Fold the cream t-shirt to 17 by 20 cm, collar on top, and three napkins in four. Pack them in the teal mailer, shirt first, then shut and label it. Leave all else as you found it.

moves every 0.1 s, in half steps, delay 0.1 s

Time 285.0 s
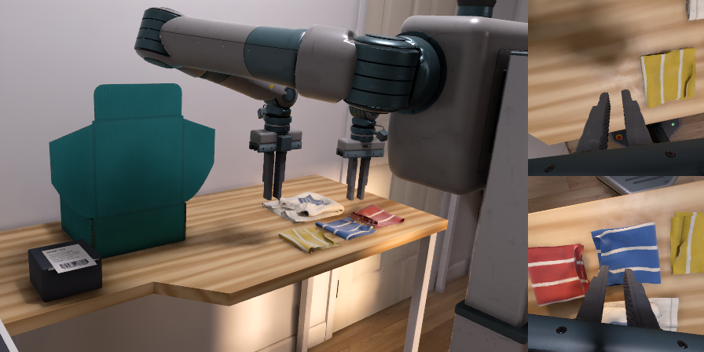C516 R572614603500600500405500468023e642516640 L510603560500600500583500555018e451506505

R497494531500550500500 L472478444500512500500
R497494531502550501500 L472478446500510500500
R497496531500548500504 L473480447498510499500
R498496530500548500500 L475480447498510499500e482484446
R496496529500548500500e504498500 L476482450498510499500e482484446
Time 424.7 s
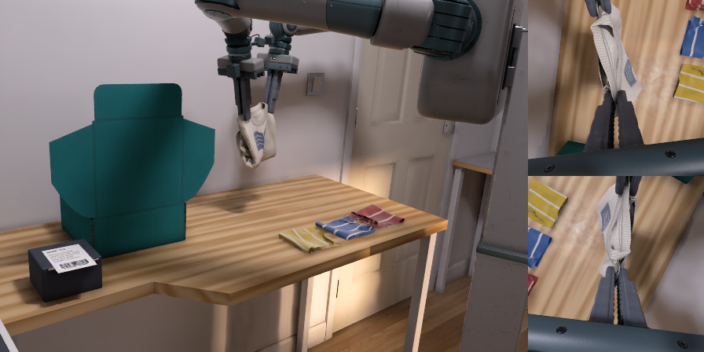C516 R506561645488597481417500557006e586484700 L489563618512598518583500444007e477482522

B513548457
R495498491 B514555451
B515559447
B515559446
B514554450
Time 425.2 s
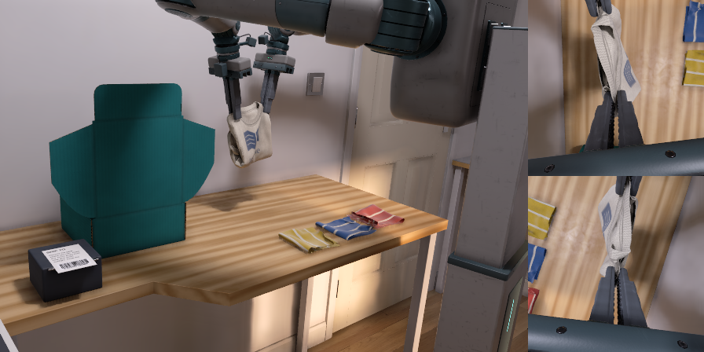C516 R502562644485598484428501569006e591484687 L481564621515598516572500431007e455482528

L506496501 B512547457
B509537466
B506524477
B503511489
B500507498
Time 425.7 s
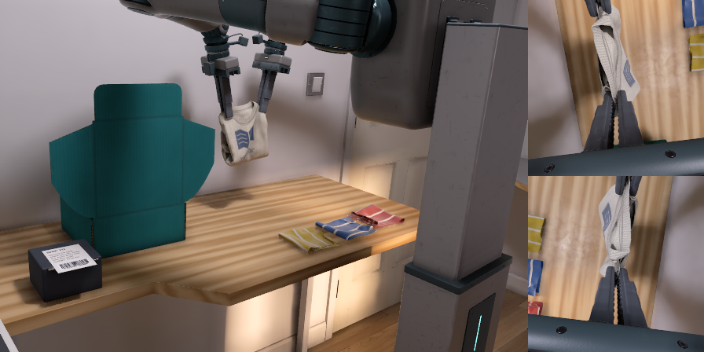C516 R500562645483598486439501579006e595484675 L476564625517598513561500421007e437481538

B499512501
B500522500
B500533500
B500543500
R491498491503500499500 B500550500
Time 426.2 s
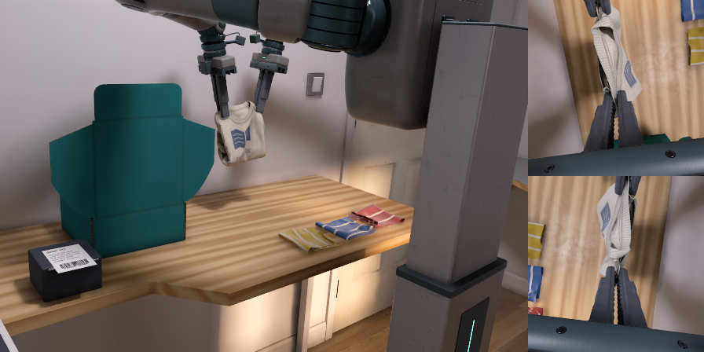C516 R496561641482597486439500579006e588484669 L471563621516598513561500421007e429481532

B500556500
B500561500
B500565500
R502498496 B500568500
B500569500
